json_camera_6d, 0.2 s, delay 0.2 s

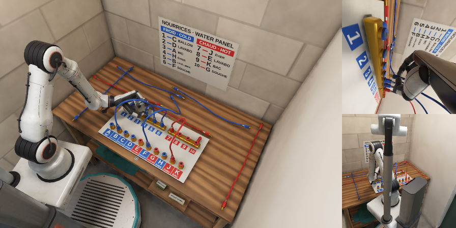R -138 -11 1276, 80 59 6, 52 -74 43, 0, tips 25 51 154, 27 81 159, 9 64 89, -15 61 79, -31 59 72. Base. Camera 1124, 0 -59 -80
{"arm": {"position": [-0.138, -0.011, 1.276], "rotation": [-0.301, 0.316, 0.900, 0.516, -0.740, 0.432], "gripper": 0.000, "thumb": [0.025, 0.051, 0.154], "index": [0.027, 0.081, 0.159], "middle": [0.009, 0.064, 0.089], "ring": [-0.015, 0.061, 0.079], "little": [-0.031, 0.059, 0.072]}, "base": [0.000, 0.000, 0.000]}

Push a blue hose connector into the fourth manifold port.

{"arm": {"position": [-0.139, 0.000, 1.290], "rotation": [-0.257, 0.323, 0.911, 0.511, -0.754, 0.411], "gripper": 0.000, "thumb": [0.028, 0.074, 0.141], "index": [0.030, 0.057, 0.143], "middle": [0.009, 0.064, 0.089], "ring": [-0.015, 0.061, 0.079], "little": [-0.031, 0.059, 0.073]}, "base": [0.000, 0.000, 0.000]}
